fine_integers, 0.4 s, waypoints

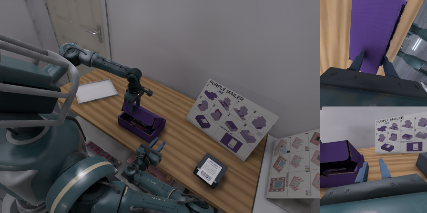R 433 -182 118, 99 13 -8, 13 -98 11, 30. L 490 56 154, 2 1 -100, -99 -14 -2, 52. Base. Camera 3 -446 821, 61 41 -68, 64 -76 10
43326,-18239,11826,-22827,-2720,-21250,3045,49040,5596,15444,-23612,20415,-158,5216,0,0,0

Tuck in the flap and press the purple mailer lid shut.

41363,-26534,11279,-22838,-8635,-22841,3045,48068,5581,13823,-22694,19882,-1617,4498,2,-1,-1
